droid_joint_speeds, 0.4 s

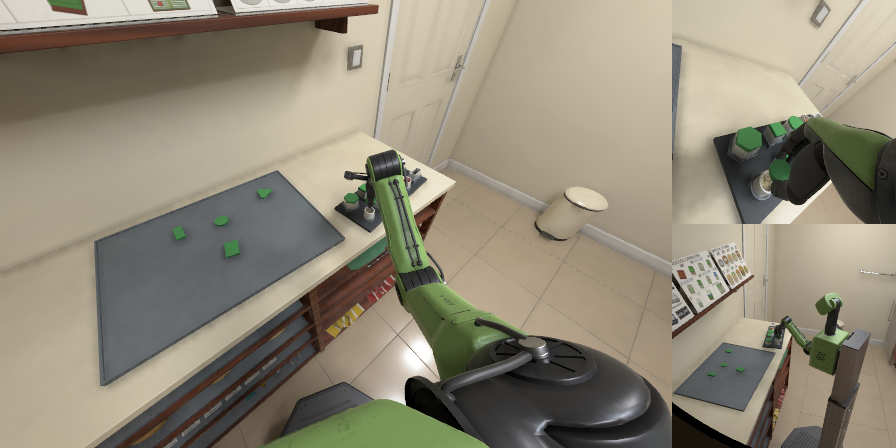R joints 35 17 96 -97 23, 612 -304 99, 0 0 -100, 88 -48 0, 26, tips 15 27 124, 24 68 125, 6 68 125, -10 42 56. Torso joints 689. Base. Head -18 48. Camera 125 -25 592, 64 -21 -74, -31 -95 0

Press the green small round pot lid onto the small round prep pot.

[-0.07, 0.00, -0.02, 0.08, 0.02, 0.88, 0.000, 0.001, 0.003, 0.000, 0.000, 0.000, 0.000, 0.000, 0.000, 0.000, 0.000, 0.000, 0.000, 0.000, 0.000, -0.002, 0.00, 0.00]
